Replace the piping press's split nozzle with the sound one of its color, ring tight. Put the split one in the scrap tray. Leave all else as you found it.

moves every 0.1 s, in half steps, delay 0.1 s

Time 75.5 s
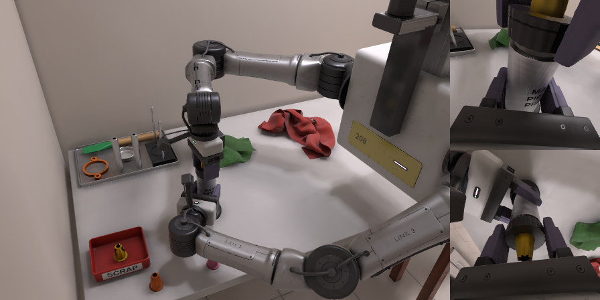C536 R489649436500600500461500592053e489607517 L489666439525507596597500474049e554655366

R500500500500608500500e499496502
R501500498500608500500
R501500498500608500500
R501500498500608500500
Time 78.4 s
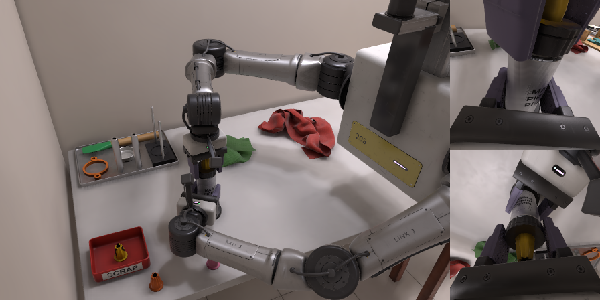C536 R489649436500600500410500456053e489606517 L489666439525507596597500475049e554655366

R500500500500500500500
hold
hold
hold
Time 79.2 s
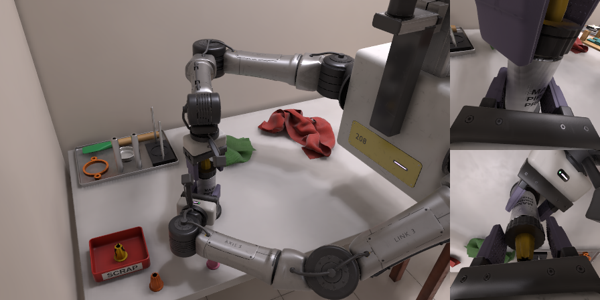C536 R489649436500600500419500442061e489606517 L489666439525507596597500475049e554655366

R500500500500396500500
R500500500500390500500
R500500500500388500500e500498500
R500500500500388500500
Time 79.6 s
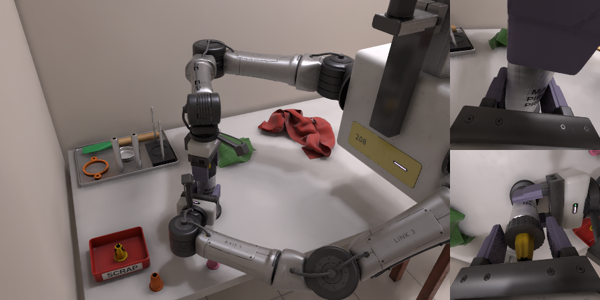C536 R489649436500600500479500402061e489606517 L489666439525507596597500475049e554656366

R500500500500390500500
R500502500500390500500
R500500500500390500500e501500503
R500500500500388500500
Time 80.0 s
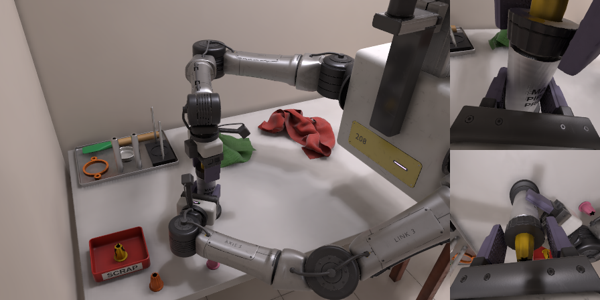C536 R489649436500600500555500417061e489606517 L489666439525507596597500475049e554655366

R500500500500388500500
R500500500500390500500e502496501
R500500500500390500500
R500498500500390500500
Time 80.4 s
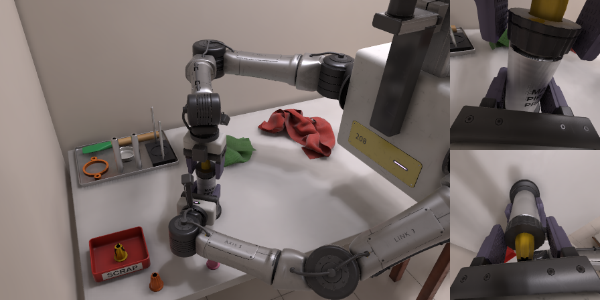C536 R489649436500600500598500481061e489606517 L489666439525507596597500475049e554655366

R500500500500388500500
R500500500498390499500
R500500500500390500500e499500502
R500500500499390502500
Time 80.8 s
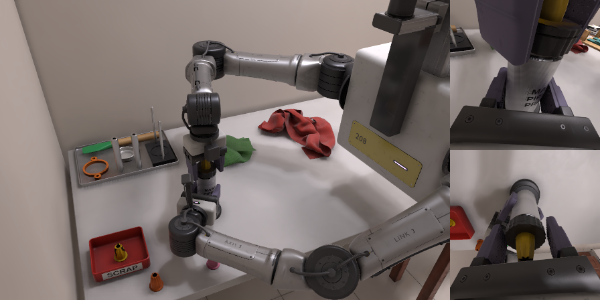C536 R489649436501600500583499556061e489607517 L489666439525507596597500475049e554655366

R500500500499388502500
R499500502500388500500e499500502
R500500500500390500500
R500500500500390500500
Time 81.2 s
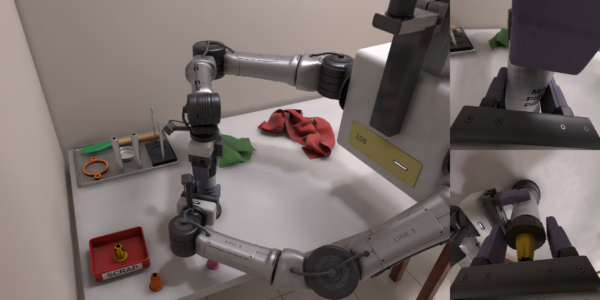C536 R488649436500600500517500598061e489607517 L489666439525507596597500475049e554655366

R500500500500398500500e499500502
R500500500500414500500
R500500500500436500481
R500500500500458500500
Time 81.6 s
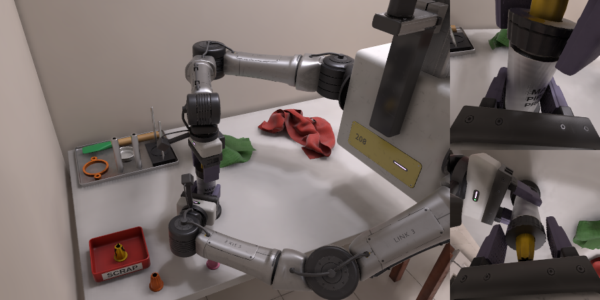C536 R489649436500600500452500588061e489607517 L489666439525507596597500475049e554655366

R500500500500476500500
hold
hold
hold
